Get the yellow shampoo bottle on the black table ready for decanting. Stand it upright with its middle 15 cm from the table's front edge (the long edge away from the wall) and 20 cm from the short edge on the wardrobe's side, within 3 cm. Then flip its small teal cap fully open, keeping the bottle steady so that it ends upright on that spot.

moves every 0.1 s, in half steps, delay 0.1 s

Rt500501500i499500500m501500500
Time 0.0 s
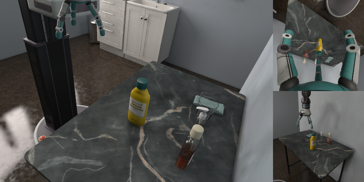C536 R461544382500600501554500584120t500431623i559534623m441534623e442456425

R515506500500508500500t500512500i490494500m510494500
R539514500500520500500
R564524498500534500500t500511500i491495500m509495500
R585532496500544500500t500507499i491495499m509495499
R595536498500550500500t500506500i491495500m509495500
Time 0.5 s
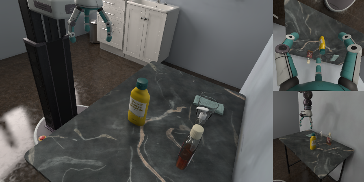C536 R471548382500600501568500573099t500444623i549528624m451528624e447459423

R597540497498552499500t500505500i491495500m509495500
R595542498498552499500t500505500i496498500m504498500
R595542498498552499500t500506500i496498500m504498500
R593546497498550499500t500501500i499499500m501499500
R589552498498550499500t500506500i486492498m514492498
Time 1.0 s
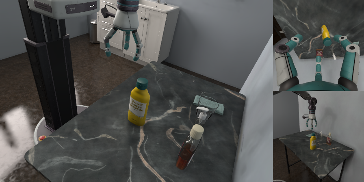C536 R497559381499600501594501533080t500453623i540523623m460523623e463475419

R575550498499546497500t500502500i498499500m502499500
R557544499497536497500t500505500i499500500m501500500
R533530499499522497500i501500501m499500501
R512512499498510499500t500504500i499499500m501499500
Rt500504500
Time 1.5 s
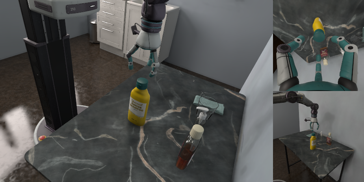C536 R513570380499600501600501502070t500457623i535520623m465520623e474495418

Rt500508499i490494498m510494498
Rt500515497i481489495m519489495
Rt500501500i501500500m499500500
R497500501500500500500
hold
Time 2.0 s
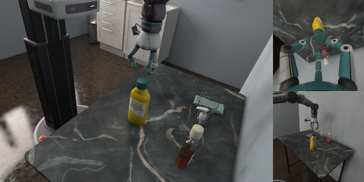C536 R513570380500600500600500501047t500467622i525514622m475514622e474496418

hold
R498498499
Rt500499500
Rt500501500i499500500m501500500
R497510501
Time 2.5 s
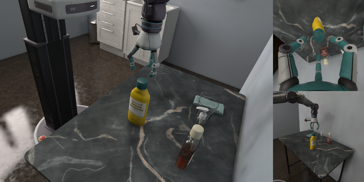C536 R513570380500600500600500501063t500462623i533519623m467519623e474496418

R497530503500502500500
R497544503500504500500t500503500i496498500m504498500
R497552503t500510498i487492497m513492497
R497550503500504500500t500503500i496498500m504498500
R497540501t500513497i485491496m515491496
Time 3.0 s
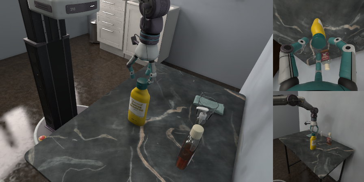C536 R513580381499600500600501499049t500468623i526515622m474515622e475501418

R497528501t500499501i501501501m499501501
R497520501498502499500t500506499i493496499m507496499
R497514501t500496501i505503502m495503502
Rt500498501m495503502
R497500501500500500500i506503502
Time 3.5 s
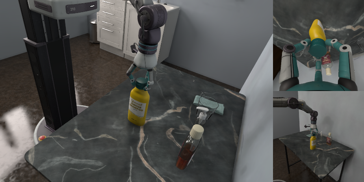C536 R513586381500600500600500497041t500472622i523513622m477514623e476507417

Rt500504501i497498501m503498501
Rt500505500m505497500
Rt500506500
Rt500504499i494497498m506497498
Rt500511496i486492493m515491493
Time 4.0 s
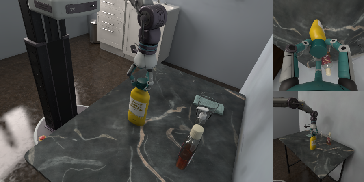C536 R513586381500600500600500497038t500475623i522513624m477513624e476507418

Rt500513494i482490491m519489491
Rt500512495i484491492m517490492
Rt500510496i486492494m515491493
Rt500511496i485491493m517490492
Rt500512496i484491493m518490492
Rt500512495i484491492
hold
hold
R496496500i484491493
R496494500
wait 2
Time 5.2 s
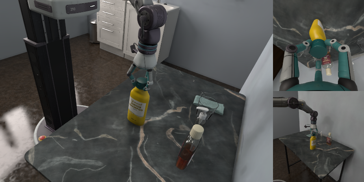C536 R513586381500600500600500497035t500477622i521512623m478513623e476506417

R496494498
R496482498500498500500
R493468497500492500500
R479460488500478500500
R460456476500464500500t500514494i482490491m520488490
